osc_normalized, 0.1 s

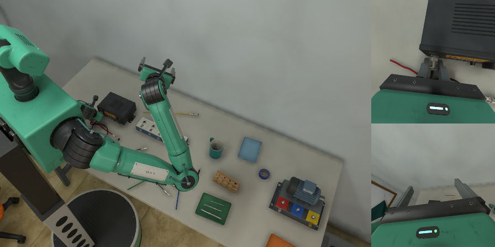R 494 -181 1518, 71 63 -31, 54 -77 -34, 110. L 416 303 846, 47 30 -83, 25 -95 -20, 25. Base. Camera -119 -868 2388, 45 39 -81, 68 -74 2

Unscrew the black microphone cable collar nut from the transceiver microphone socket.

[0.002, -0.003, -0.001, 0.000, 0.000, 0.000, -1.00, 0.002, 0.002, -0.001, 0.274, 0.072, 0.002, 0.55, 0.000, 0.000, 0.000]
